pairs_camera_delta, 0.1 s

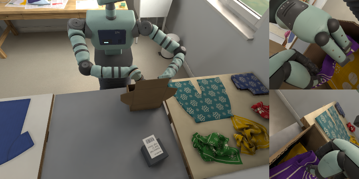R 68 0 1043, -10 70 71, 98 -6 20, 0, tips 13 34 103, 18 46 105, 3 48 104. L 78 55 1003, -10 70 71, 98 -6 20, 0, tips 13 -34 103, 17 -47 105, 3 -46 104. Base. Camera 1704, 6 -59 -80

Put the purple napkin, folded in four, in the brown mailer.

R: position x=+17 y=+5 z=+11 rotation rx=-0.4 ry=-2.5 rz=+1.9 grip=-1 thumb thumb_x=+1 thumb_y=+6 thumb_z=-2 index index_x=+0 index_y=-5 index_z=-2 middle middle_x=+0 middle_y=-2 middle_z=-1 | L: position x=+16 y=+5 z=+10 rotation rx=-0.6 ry=-2.7 rz=+1.9 grip=-1 thumb thumb_x=+0 thumb_y=-6 thumb_z=-2 index index_x=+0 index_y=+6 index_z=-2 middle middle_x=+0 middle_y=+2 middle_z=-1
